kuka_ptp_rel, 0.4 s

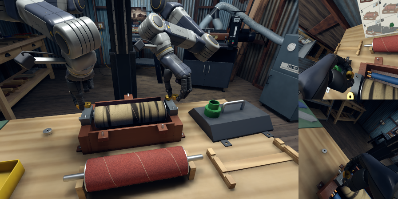R joints 14 85 -103 55 106 -111 -159, 476 -151 148, 0 0 -100, -93 -37 0, 18, tips 15 31 124, 24 64 125, 7 64 125, -10 43 56, -22 42 51. L joints 33 53 -82 105 16 -113 95, 475 161 148, 0 0 -100, -72 -69 0, 18, tips 15 -30 124, 24 -64 125, 6 -63 125, -10 -43 56, -22 -42 51. Torso joints 678. Base. Camera 931 -14 397, -86 16 -48, 18 98 0

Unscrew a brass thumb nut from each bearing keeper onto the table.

R: PTP_REL {A1 20.38, A2 -0.58, A3 -0.18, A4 17.47, A5 7.81, A6 9.18, A7 22.95}
R: GRIP(2.8)
L: PTP_REL {A1 29.95, A2 4.35, A3 -18.00, A4 17.54, A5 4.62, A6 22.19, A7 -20.17}
L: GRIP(2.8)
